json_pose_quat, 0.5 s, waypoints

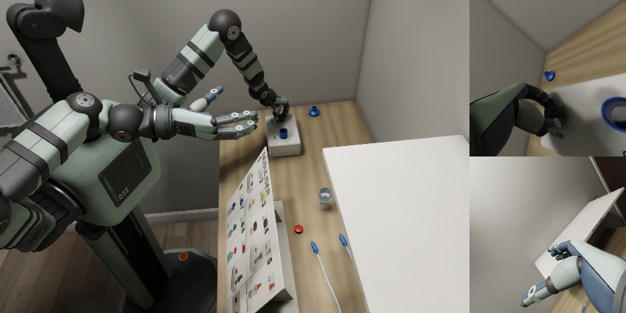R 427 86 1379, 39 92 -2, 91 -39 -11, 81, tips 13 -10 103, 18 89 104, 3 90 105, -11 90 102. L 264 627 889, -1 0 -100, -29 -96 1, 28, tips 13 -19 104, 20 -59 105, 5 -60 105, -8 -34 50. Base. Camera 717 -341 1755, -42 57 -70, 87 48 -12
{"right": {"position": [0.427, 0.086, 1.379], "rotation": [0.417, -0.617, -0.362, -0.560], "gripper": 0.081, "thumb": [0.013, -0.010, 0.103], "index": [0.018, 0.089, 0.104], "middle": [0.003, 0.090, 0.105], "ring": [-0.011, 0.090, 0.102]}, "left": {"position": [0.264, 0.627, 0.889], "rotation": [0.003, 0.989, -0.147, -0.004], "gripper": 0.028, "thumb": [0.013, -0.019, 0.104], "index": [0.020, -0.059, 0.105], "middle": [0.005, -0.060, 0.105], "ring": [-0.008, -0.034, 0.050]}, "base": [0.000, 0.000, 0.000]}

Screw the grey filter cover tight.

{"right": {"rotation": [0.418, -0.617, -0.362, -0.561]}, "left": {"position": [0.266, 0.628, 0.889], "rotation": [0.001, 0.777, -0.630, 0.001], "gripper": 0.013, "thumb": [0.014, -0.040, 0.099], "index": [0.019, -0.048, 0.102], "middle": [0.005, -0.049, 0.102], "ring": [-0.009, -0.036, 0.047]}}
